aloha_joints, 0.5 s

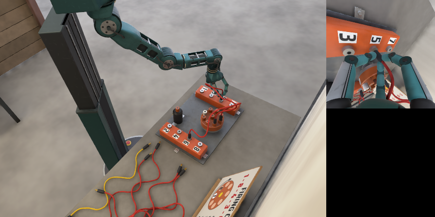R joints -14 35 50 4 -87 66, 594 58 110, 36 -46 -81, 50 -64 58, 14, tips 0 -21 153, 11 6 150, -10 6 149. Torso joints 841. Base. Camera 335 -910 1180, -5 64 -77, 100 -1 -8
[-0.250, 0.613, 0.867, 0.069, -1.511, 1.146, 0.09, 0.000, -0.021, 0.153, 0.011, 0.006, 0.150, -0.010, 0.006, 0.149, 0.841, 0.000, 0.000, 0.000]

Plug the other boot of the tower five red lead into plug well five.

[-0.240, 0.665, 0.692, 0.080, -1.396, 1.126, 0.00, 0.000, -0.021, 0.153, -0.007, -0.004, 0.138, 0.008, -0.004, 0.137, 0.840, 0.000, 0.000, 0.000]
